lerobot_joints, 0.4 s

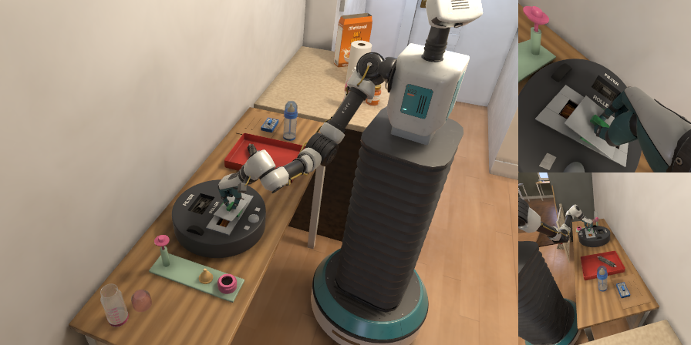R joints 37 12 68 -26 -94 69, 548 -431 113, 0 0 -100, 18 -98 0, 3, tips 17 32 125, 16 56 127, 7 45 63, -10 43 56, -22 42 51. Torso joints 424. Base. Camera 1420 232 1126, -66 -42 -62, -54 84 1
{"j1.pos": 36.8, "j2.pos": 12.0, "j3.pos": 68.4, "j4.pos": -25.6, "j5.pos": -93.5, "j6.pos": 69.0, "grip.pos": 4, "thumb_x.pos": 17.2, "thumb_y.pos": 32.0, "thumb_z.pos": 124.7, "index_x.pos": 15.9, "index_y.pos": 56.2, "index_z.pos": 126.8, "middle_x.pos": 6.5, "middle_y.pos": 44.7, "middle_z.pos": 62.7, "ring_x.pos": -10.2, "ring_y.pos": 43.0, "ring_z.pos": 55.9, "little_x.pos": -22.0, "little_y.pos": 42.1, "little_z.pos": 50.8, "t1.pos": 424.1, "forward.pos": 0.0, "left.pos": 0.0, "turn_left.pos": 0.0}

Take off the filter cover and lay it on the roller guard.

{"j1.pos": 37.2, "j2.pos": 12.2, "j3.pos": 68.8, "j4.pos": -25.5, "j5.pos": -94.2, "j6.pos": 68.5, "grip.pos": 14, "thumb_x.pos": 17.1, "thumb_y.pos": 24.2, "thumb_z.pos": 124.4, "index_x.pos": 15.4, "index_y.pos": 65.1, "index_z.pos": 125.8, "middle_x.pos": 6.5, "middle_y.pos": 44.2, "middle_z.pos": 65.3, "ring_x.pos": -10.3, "ring_y.pos": 42.1, "ring_z.pos": 57.9, "little_x.pos": -21.4, "little_y.pos": 41.3, "little_z.pos": 51.6, "t1.pos": 424.1, "forward.pos": 0.0, "left.pos": 0.0, "turn_left.pos": 0.0}
